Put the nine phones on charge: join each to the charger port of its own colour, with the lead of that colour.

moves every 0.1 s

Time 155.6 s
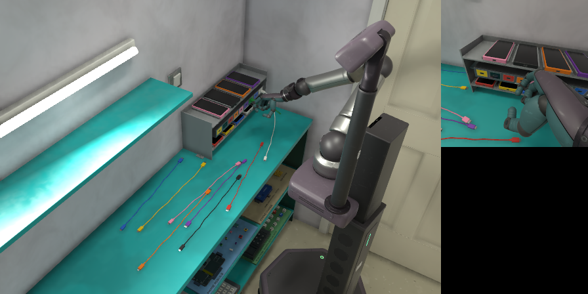C540 R550794657459584464420487559014t518527607i517567608m506543574r490541566l479539560e653706618

R524520457495469491500e493501505
R525516465495473492500e494501504
R524513472495478493500e495501504
R519509479496484494500e496500503
R513506486498489496500
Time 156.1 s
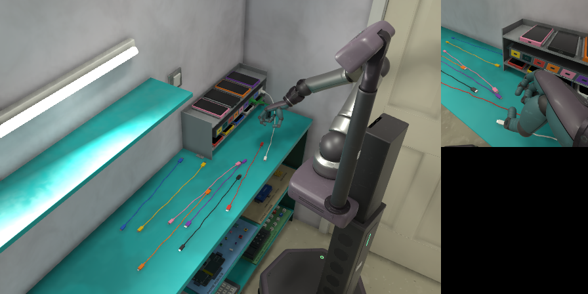C540 R559800644482584449405498530014t518527607i517567608m506543574r490541566l479539560e651707620

hold
R503501496
hold
R501499499
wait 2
R500520499
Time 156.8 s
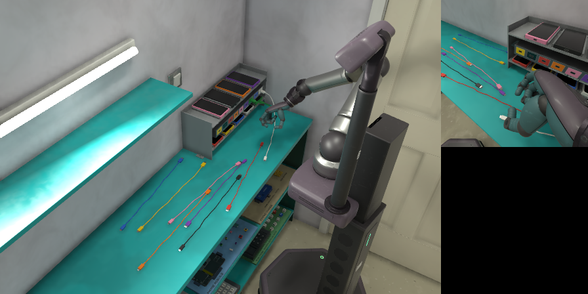C540 R561800643485584448404499527014t518527607i517567608m506543574r490541566l479539560e651707620

R500542499
R500560499499500499500
R500565499
R501562499
R501555499
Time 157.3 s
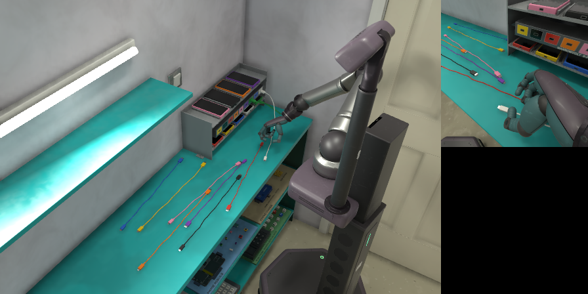C540 R561823643486583447404500527014t518527607i517567608m506543574r490541566l479539560e650721630

R501538498
hold
hold
hold
hold
R496506494501501500500t500501500
